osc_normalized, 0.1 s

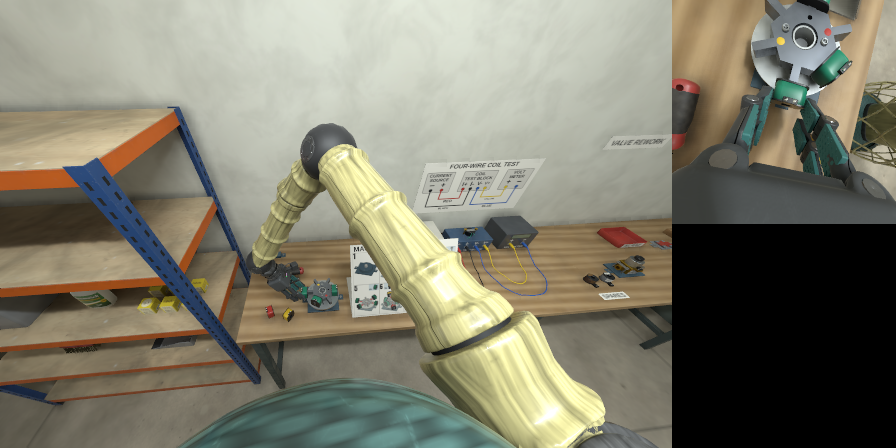R 654 33 69, -6 -46 -89, -99 12 0, 39. Base. Camera 133 -17 879, 73 -15 -66, -21 -98 0

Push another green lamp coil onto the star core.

[-0.005, 0.000, 0.000, 0.000, 0.000, 0.000, 0.99, 0.000, 0.000, 0.000]
